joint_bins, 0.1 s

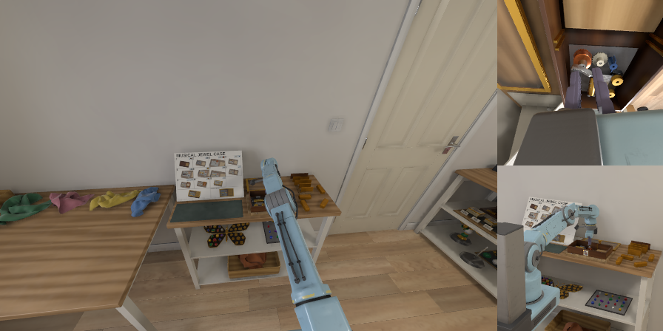R joints -5 77 -28 29 2 89 41, 796 -13 869, 6 0 -100, -97 -24 -5, 17. Torso joints 525. Base. Camera 29 176 1535, 85 -8 -52, -10 -100 0

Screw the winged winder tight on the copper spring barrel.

129 127 134 130 122 126 90 60 128 128 128 128
